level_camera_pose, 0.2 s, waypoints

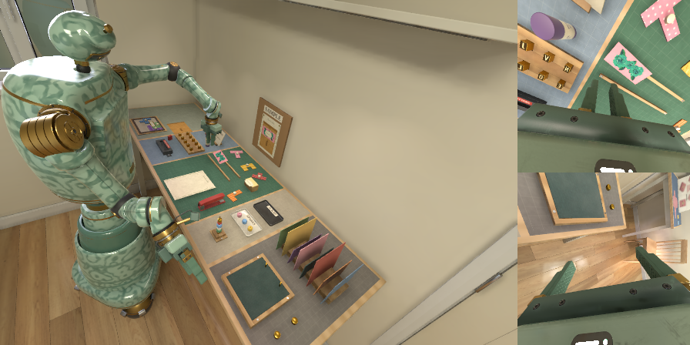R -79 632 352, 63 67 -40, 40 -72 -57, 110. L -165 685 1150, -1 100 0, 81 0 -58, 21. Base. Camera 777, 9 59 80, 99 -15 0
R480658338563567460540428443110 L459671537499600500581500442021 B500500500

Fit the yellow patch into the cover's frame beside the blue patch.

R480658338562568460540429442110 B524473506
